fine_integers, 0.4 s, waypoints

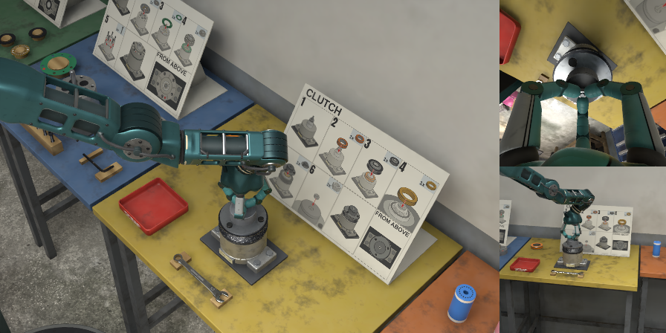R 570 44 970, -1 0 -100, 68 -73 0, 8, tips 0 -13 136, 10 6 136, -11 6 136. Camera 442 -976 2177, 10 69 -72, 99 -14 0
56994,4357,96986,-29202,-11562,83,810,0,-1280,13574,1045,603,13614,-1056,610,13634

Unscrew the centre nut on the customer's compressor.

57081,4349,97070,-29629,-10393,97,1056,0,-1388,13578,1229,694,13676,-1166,615,13637
